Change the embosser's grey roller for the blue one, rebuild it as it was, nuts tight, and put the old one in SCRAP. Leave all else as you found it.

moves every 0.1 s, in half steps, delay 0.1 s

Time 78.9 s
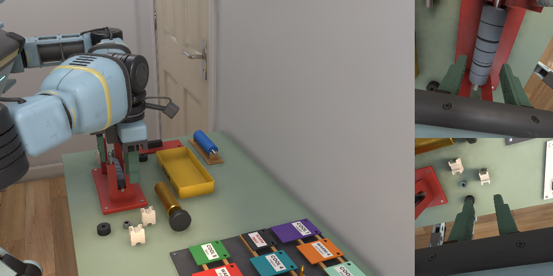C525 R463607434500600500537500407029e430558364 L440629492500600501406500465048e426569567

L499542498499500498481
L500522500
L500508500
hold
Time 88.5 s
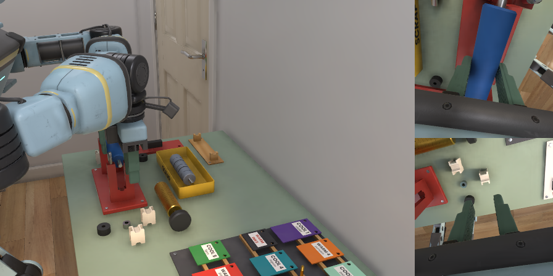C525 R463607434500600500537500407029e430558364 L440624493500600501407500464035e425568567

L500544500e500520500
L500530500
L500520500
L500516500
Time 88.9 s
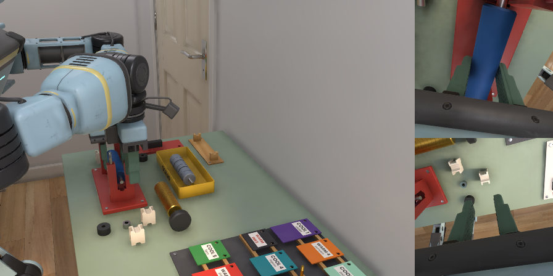C525 R463607434500600500537500407029e430558364 L440633493500600501407500465035e426572567

L500514500
L500508500
hold
hold
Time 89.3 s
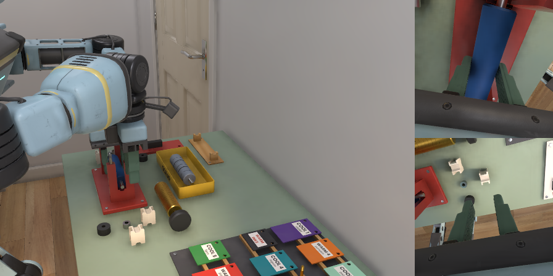C525 R463607434500600500537500407029e430558364 L440636493500600501407500464035e426573567

hold
L500504500
L500510500
L500512500
L500510500500500500513
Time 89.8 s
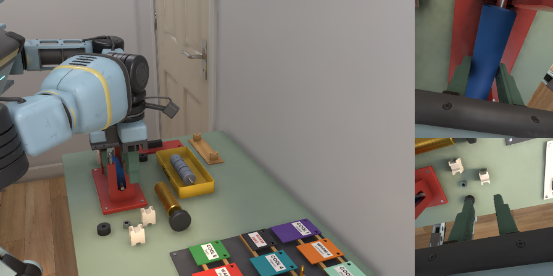C525 R463607434500600500537500407029e430558364 L440638493500600501407500464035e426574567

L500506500
hold
hold
R500502500500500500503 L500498500
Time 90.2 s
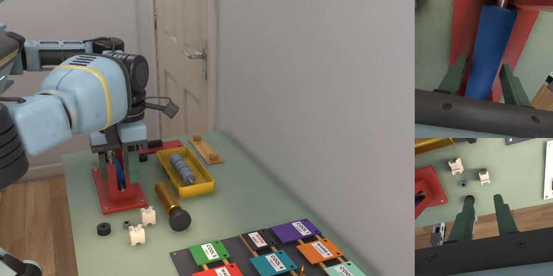C525 R463607434500600500537500407029e430558364 L440639493500600501407500464048e425575567

R500518500 L500480500
R500538500 L500458500
R499564498 L500428500
R499584498499502498500 L498404501500498500500e498444507
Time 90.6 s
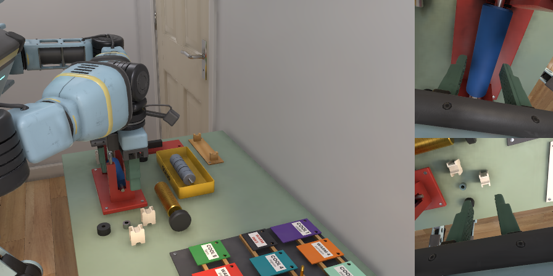C525 R463614434500600500537500407032e430561364 L440630493500600501407500464048e425571567

R499586498 L494388509500488500500e493432510
R500574500 L488388521500472500500e485438521
R500554500 L476410545500444500500e472446543
R500534500 L464438569500418500484
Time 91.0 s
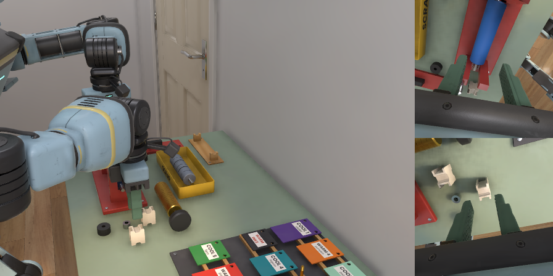C525 R463629434500600499536499407032e431567364 L438609496500600501413501451048e424560570

R500516500 L456472582500400500500
L454500586500394500500
L454528586500392500500e435504580
L458548584500396500500
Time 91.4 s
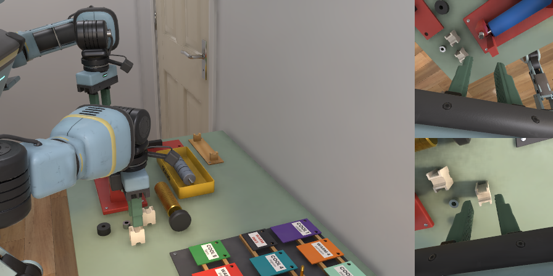C525 R463632434500600500536499407032e431570364 L428606516501600501478501403032e410555590

L464572572498408501500
L468592558498426501500
L480594537500454500500
R500500500 L491584519500478500500
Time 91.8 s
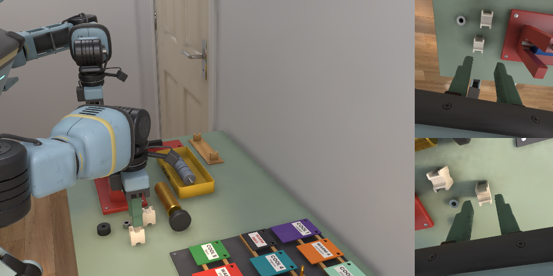C525 R463632434500600500536499407032e431569364 L421621527501600500529500404032e400562600

L498562507500490500500e497526502
L500538500
L502516499
L500506500
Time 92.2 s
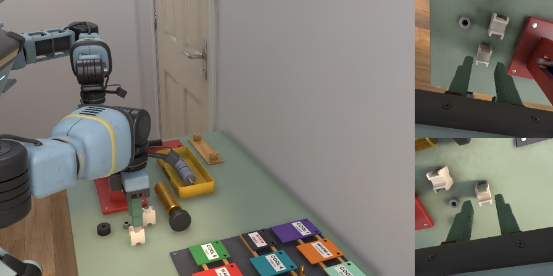C525 R463632434500600500536499407032e431570364 L421633529501600500536500407032e398568602

hold
hold
R500520500 L500518500
R498538501502498499500 L500538500
R498542501 L500542500
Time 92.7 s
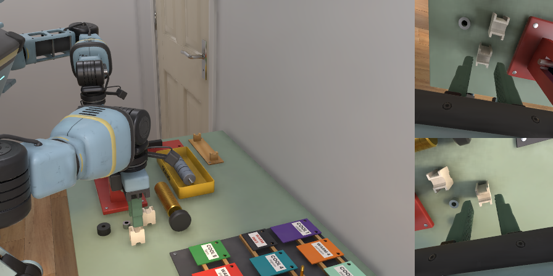C525 R463634434501600500536499407032e431570364 L421635529501600500535500406032e398570602

R499532498 L500532500
R499518498 L500518500
L500506500502500499500
R500500500
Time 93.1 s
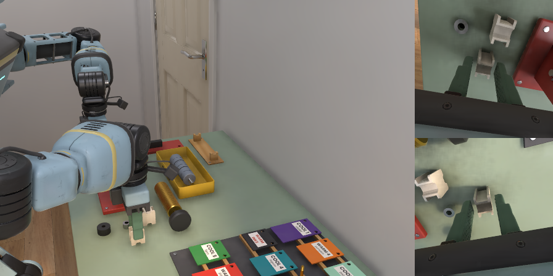C525 R463641434501600500537500407032e431574364 L421642529500600500535500406032e399573601

R500500500500500500482 L500500500500500500482
hold
hold
hold
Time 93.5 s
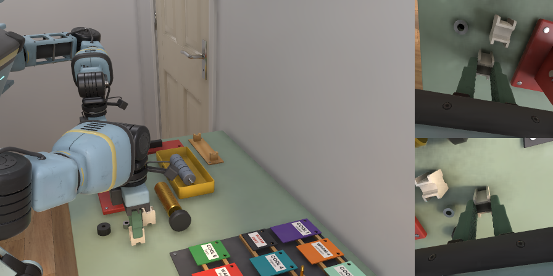C525 R463641434501600500537500407020e431574364 L421642529501600501536501407020e399573601

R500496500 L500496500
R500484500 L500484500
R501466502 L500470500
R501442502e501466502 L500450500
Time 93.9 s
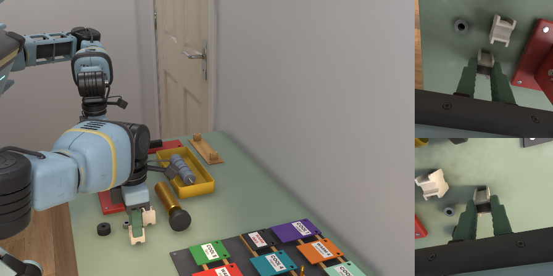C525 R463640434501600500537500407020e431573364 L421640529501600501536500407020e399573601

R500424503 L500434497
R493408518 L508422487e512456489
R486402538 L515416474e525452479
R478412561498500501500 L524414465e533448468
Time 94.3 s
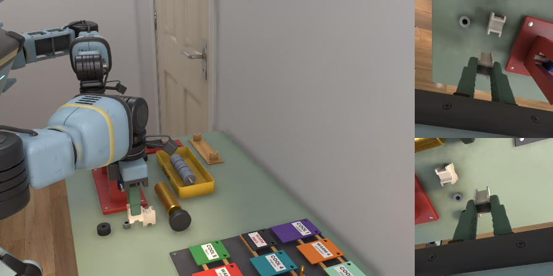C525 R462624436501600500537500407020e431565364 L422627528501600501536500407020e399566601

R472426576 L528416457
R469432585 L530420453
R466438588 L530428453500500503500
R468440584 L528440457
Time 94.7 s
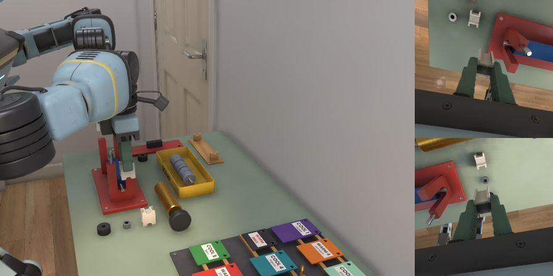C525 R456607451501600499537499407020e436556376 L427609519501600501536501407020e407556593

R470448580e514462572 L524454462
R474472566e509472563 L520476470
R481498551 L515498476
R488524531 L511520484
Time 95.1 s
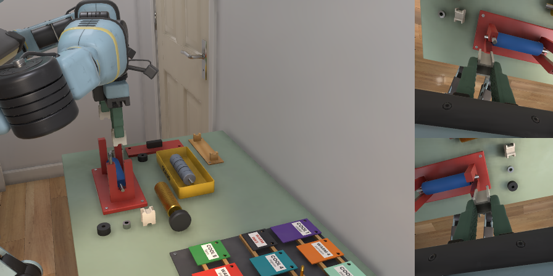C525 R449596468501600499537499407020e440549391 L433599511500600501536501407020e413550584

R494538515 L506534491
R496546505 L502542496e504514499
R500546503 L500540500
R500538500 L500532500
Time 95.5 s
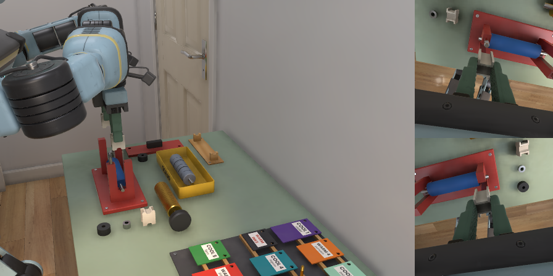C525 R448604472501600499537499407020e441553395 L434605509500600501536501407020e415553582

R500530500 L500526500
R500516500 L500514500
hold
hold
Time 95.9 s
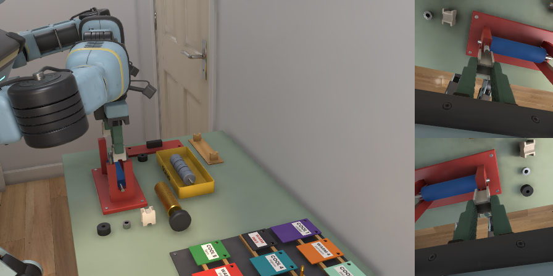C525 R448610472501600500537499407020e442556395 L434611509500600501536501407020e416556583

R499506498 L500506503
R499510496 L501512504500502497500
R500510497 L500512503
R500508500 L498508501500500500500
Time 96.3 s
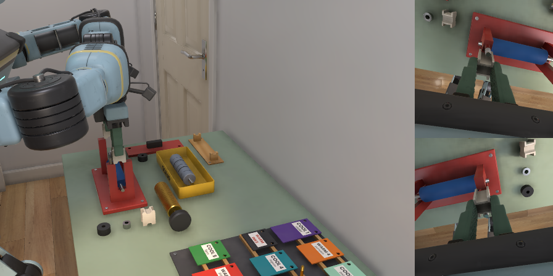C525 R448611472501600500537499407020e442557394 L434612509501600501535501406020e415557583

R498506501 L500506497
R498504504 L502506496
R498506507 L502506493
hold
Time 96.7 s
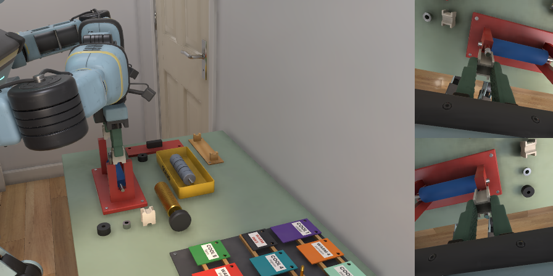C525 R447612472501600499537499407020e442557395 L434612509501600501535501406020e416557583

R500506503 L502506499
R499506498 L500506503
R500506497 L500506503
hold
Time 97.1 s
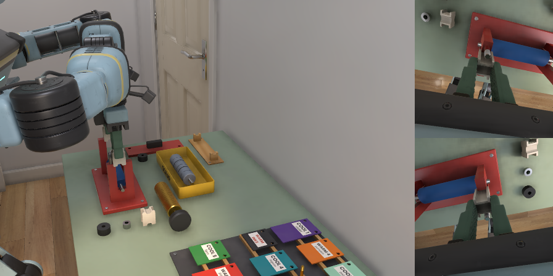C525 R447613472501600500537499407020e442558395 L434614509501600501535500406020e416557583

R500500500
hold
R500502500 L500502500
R500510500 L500510500
R500520500 L500520500
R500526500 L500526500
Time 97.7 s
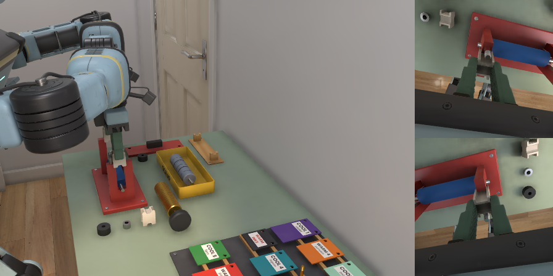C525 R447615472501600500537499407020e442559395 L434616509501600501535501406020e416559583

R500528500 L500528500
R500528500e501510502 L500528500
R500528500e500508497 L500528500
R499528498e500510497 L500528500
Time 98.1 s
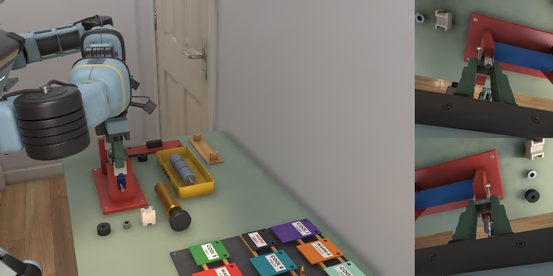C525 R447621472501600500537499407020e442562395 L434622509501600501535501406020e416562583

R499528498 L500528500
R499528498 L500528500
R499528498 L501526502
R499524498 L500524500
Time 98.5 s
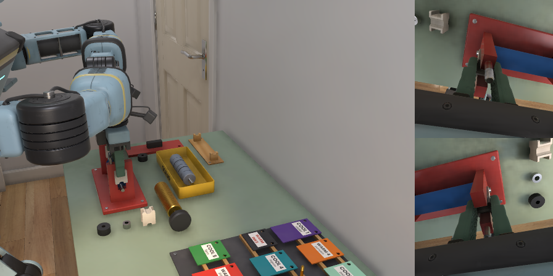C525 R448627472501600500537500407020e443565395 L434628509501600501535501406020e417565583

R499522498500500500510 L500522500500500500510
R499514498500500500509 L500514500500500500509
hold
hold
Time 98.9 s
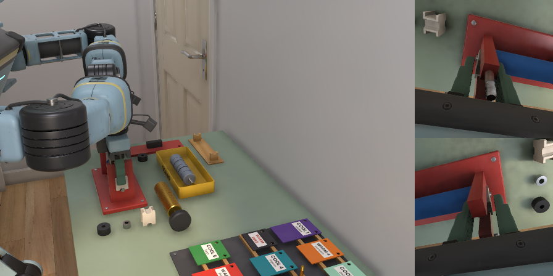C525 R447630472501600500537500407029e443566395 L434631509501600501535500406029e417567583

R501496502 L500496500
R501482502 L500484500
R500462500 L500468500
R500436500 L500448500e497462500
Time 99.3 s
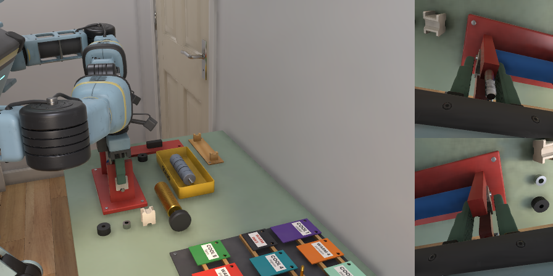C525 R447628472501600500537500407029e443564395 L434629509501600501535500406029e417566583

R503418500500502500500 L500428500e496454498
R510422497500514500500 L498416504e491452504
R521440495498532501523 L495414514e486458511
R538474491498556501500 L490424527
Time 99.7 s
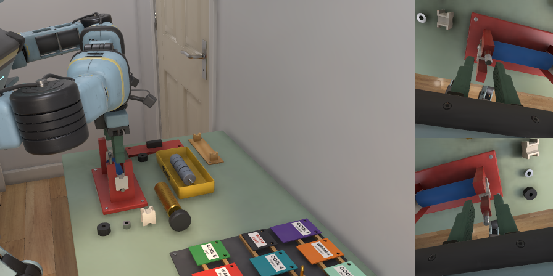C525 R448613472501600500533500406029e442558394 L434616509501600501535500406029e415558583

R554504489499578498500 L485438544
R564532485499592498500 L478466561
R568540484498598497500 L474486572
R568546484498602497500e503512508 L471506579
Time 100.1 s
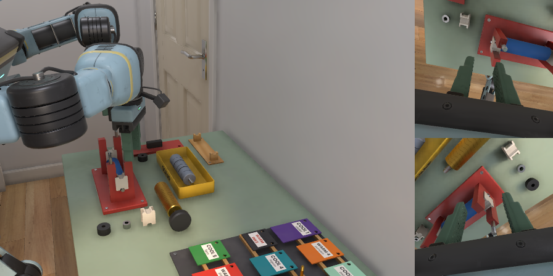C525 R459612469501600499481499402052e442556394 L431603518501600500535500406029e408553591

R565544484499600496500 L470520577e430518560
R559540486499590496500 L474524566
R549530489499574496500 L481518554
R536524491499552496500 L487516540
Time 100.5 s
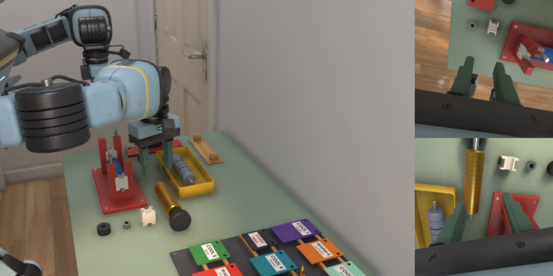C525 R474622466502600496417499445052e443561397 L424606535501600500535500406029e391558606

R522516493500532497500 L489510526
R510506497500514497500 L494506512
hold
R498500501500500500500
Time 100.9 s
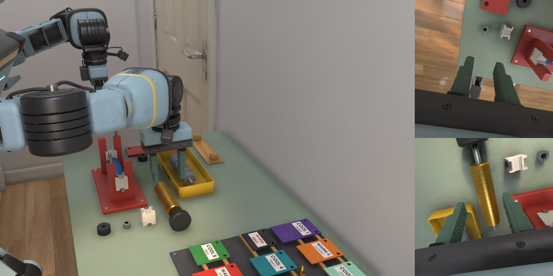C525 R478625465503600496407501464052e443562398 L422608540501600500535500406029e387559608

L502500499498500501500
R500500500
L500500500500500500500
R500502500
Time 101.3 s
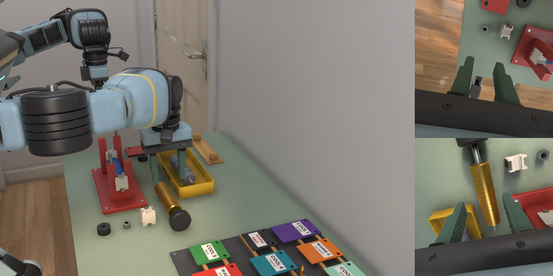C525 R478625465502600496407501464052e443562398 L422608540500600500535500406029e387559608

R500522500
R500544500
R497566500
R497572500
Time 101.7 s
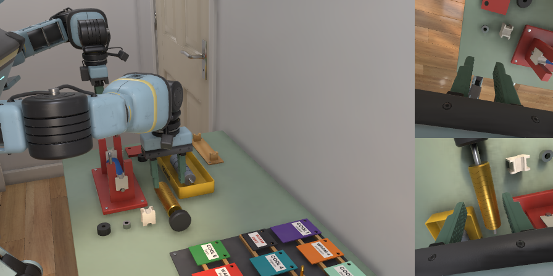C525 R478630465502600496407501463052e443564398 L422608540500600500535500406029e387559608

R500562500
R502540499500500500472
R500518500
hold
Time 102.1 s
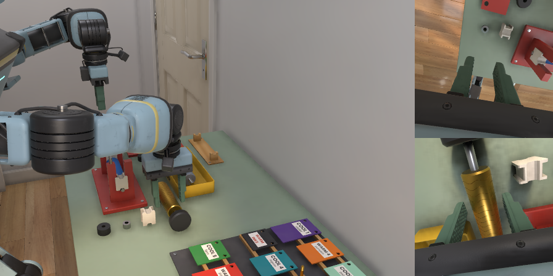C525 R478643465502600496407500464042e443571399 L422608540500600500535500406029e387559608

R500500500
R500498500
R500484500
R500462500
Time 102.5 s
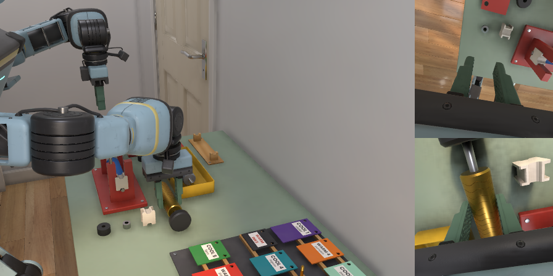C525 R478643465502600496407500463035e443571399 L422608540500600500535500406029e387559608

R501426502
R495402504
R479386515e495436496
R459384528502500499500e494434502
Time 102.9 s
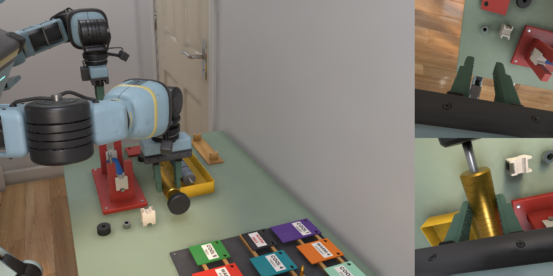C525 R477629465502600496407500464035e443566398 L422608540500600500535500406029e387559608

R432400543503500500500e494444509
R415424550e495460516
R409432555502498503500e495460526
R409434555504498502500e494460529
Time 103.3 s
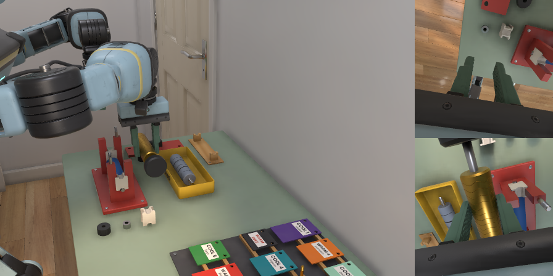C525 R460609476501600497407500463035e442552401 L422608540500600500535500406029e387559608

R417442549e495468534
R428452544503500500500e494470532
R447486532e497488527
R465520521501500502500e502506516 L500498500
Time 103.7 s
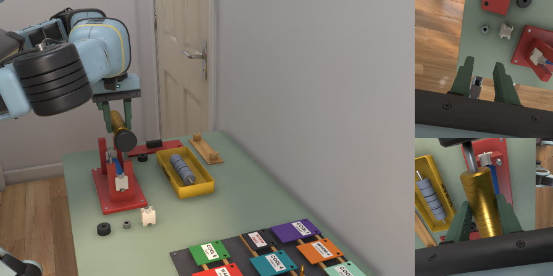C525 R444602485501600499407501463035e441547407 L422608540500600500535500406029e387559608

R484546509e506522508
R494558502e507528502
R498550501e505524504
R500532500e504516502
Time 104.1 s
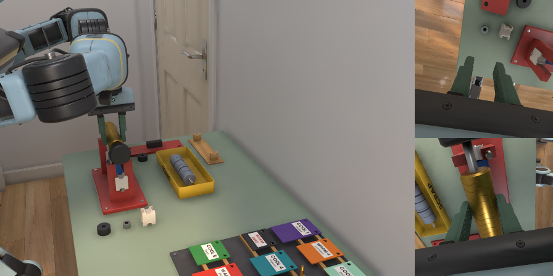C525 R442612486500600499407500463035e442552409 L423608540500600500535500406029e387559608

R500508500e500506500
Re500498500
hold
hold
R500506500
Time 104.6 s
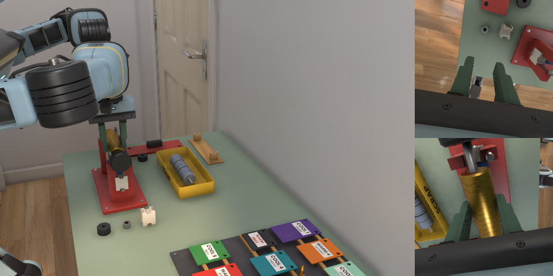C525 R442616486500600499407500463035e443554409 L422608540500600500535500406029e387559608

R499520498
R499526498
R500522500
R500518500
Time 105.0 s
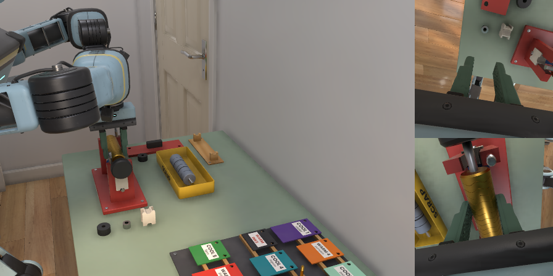C525 R443621486501600499407500463035e443557409 L423608540500600500535500406029e387559608

R499512498
R500506500
R497506500
hold
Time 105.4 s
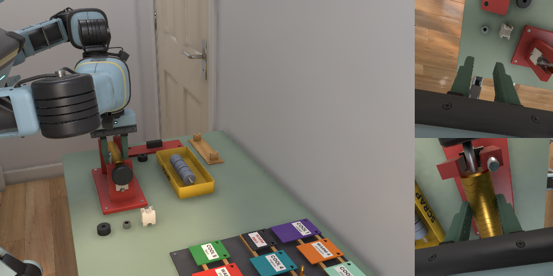C525 R443625486501600499407500463035e443559409 L422608540500600500535500406029e387559608

R500496500
hold
hold
R497500500
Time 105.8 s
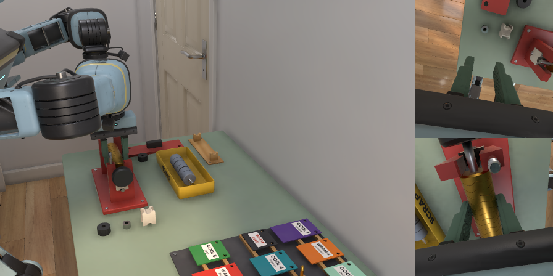C525 R443626486501600499407500463035e443560409 L422608540500600500535500406029e387559608

R497508500
R499512498
R500514500500500500514
hold
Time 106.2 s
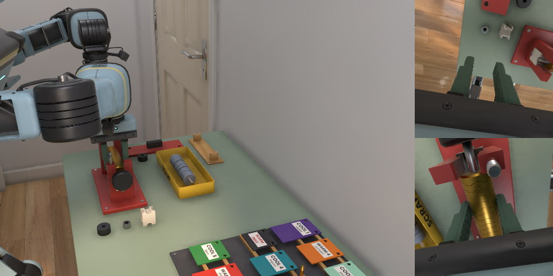C525 R443628486501600499407500463038e444561409 L422608540500600500535500406029e387559608

R499508498
hold
R500500500 L502502499500500500503
R500482500e498482501 L508518494
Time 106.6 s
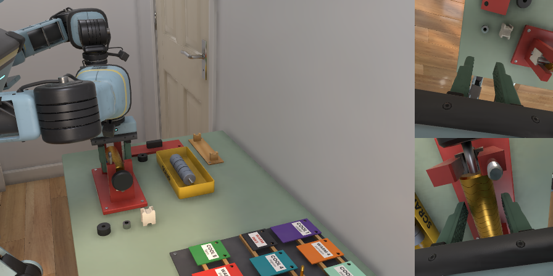C525 R443629486500600499407500463049e444562409 L422608540500600500535500406030e387559608

R500462500 L516538488
R502436499500498500500 L527562480
R504414495500494500500 L537582473
R516404481500476500500 L537586470e547530470
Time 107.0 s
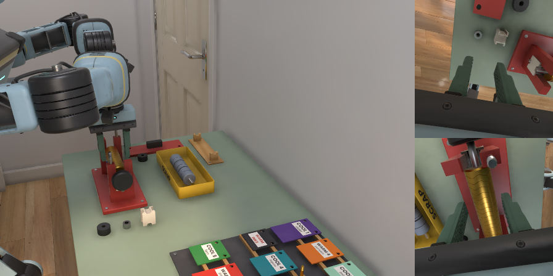C525 R443619485500600499407500462049e443557409 L427618536500600500535500406032e391562606

R525410464500452500482 L533576473502500499500
R537438445500430500500 L525554479
R546468434500414500500 L516534488
R550498430500406500500e495514439 L508516494
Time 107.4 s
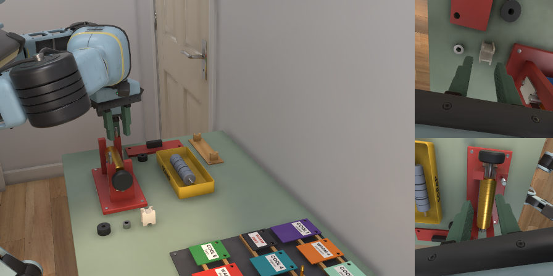C525 R449603477501600500429500429031e441550401 L433632531500600501535501406032e400568600

R552514429500404500500
R549534429499404498500
R549550429499406498500 L500500500
R542570439497416500500
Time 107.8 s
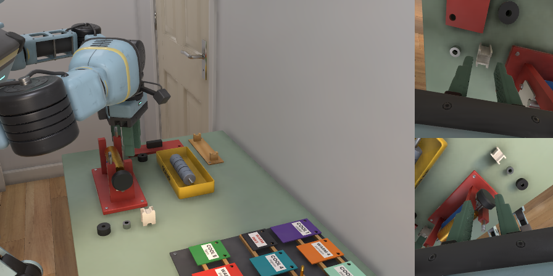C525 R461609460501600500500500400031e440558385 L434634531500600501535501406032e401569600

R533588451499432498500
R522590469500454500500
R511580482500476500500e497534490
R505560494499490498500
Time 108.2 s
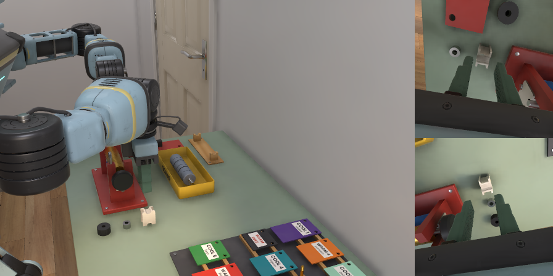C525 R466627452500600500536500407031e439568379 L434634531500600501535501406032e401569600

R502540499
R498520501500500500500
hold
R500500500
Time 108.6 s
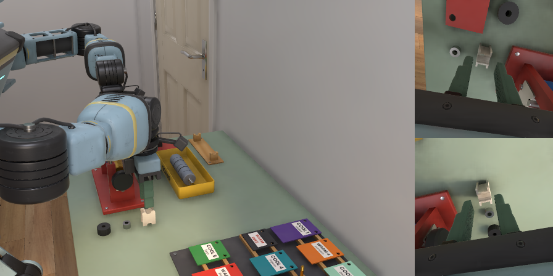C525 R466633452500600500537500407031e439570380 L434634531500600501535501406032e401569599

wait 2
R500512500 L500512500
R500528500 L498528501
R500536500 L498536501
R500532500500500500483 L500532500500500500482
